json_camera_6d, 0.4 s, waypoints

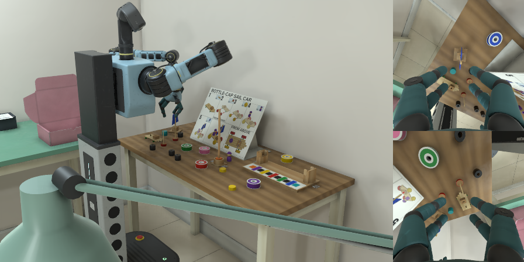R -136 -90 2054, -21 83 52, -94 -2 -35, 42, tips 19 -29 131, 19 29 131, -19 29 131, -19 -29 131. L -131 -196 2291, 0 95 30, 95 9 -29, 39, tips 19 28 131, 19 -28 131, -19 -28 131, -19 28 131. Base. Camera 719, 0 -95 -30
{"right": {"position": [-0.136, -0.090, 2.054], "rotation": [0.283, 0.558, -0.780, -0.936, -0.015, -0.351], "gripper": 0.042, "thumb": [0.019, -0.029, 0.131], "index": [0.019, 0.029, 0.131], "middle": [-0.019, 0.029, 0.131], "ring": [-0.019, -0.029, 0.131]}, "left": {"position": [-0.131, -0.196, 2.291], "rotation": [0.301, -0.290, 0.909, 0.954, 0.087, -0.288], "gripper": 0.039, "thumb": [0.019, 0.028, 0.131], "index": [0.019, -0.028, 0.131], "middle": [-0.019, -0.028, 0.131], "ring": [-0.019, 0.028, 0.131]}, "base": [0.000, 0.000, 0.000]}

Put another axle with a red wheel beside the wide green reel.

{"right": {"position": [-0.182, -0.035, 2.108], "rotation": [0.584, 0.610, -0.535, -0.767, 0.197, -0.611], "gripper": 0.042, "thumb": [0.019, -0.029, 0.130], "index": [0.019, 0.029, 0.131], "middle": [-0.019, 0.029, 0.131], "ring": [-0.019, -0.029, 0.131]}, "left": {"position": [-0.131, -0.197, 2.291], "rotation": [0.301, -0.290, 0.908, 0.954, 0.087, -0.288], "gripper": 0.040, "thumb": [0.019, 0.028, 0.131], "index": [0.019, -0.028, 0.131], "middle": [-0.019, -0.027, 0.131], "ring": [-0.019, 0.028, 0.131]}, "base": [0.000, 0.000, 0.000]}
